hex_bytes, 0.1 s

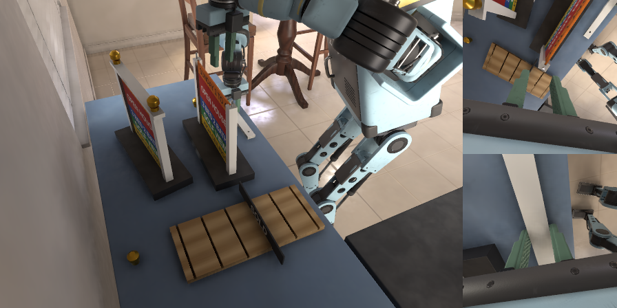R 7 747 1012, 1 100 0, 91 -2 41, 30. L -21 356 681, -5 100 -1, 75 4 66, 33. Base. Camera 761, 0 70 72, 100 0 0

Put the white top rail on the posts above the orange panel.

7FD8037FF7F97FC800FFF800800800800800800B3A800800800
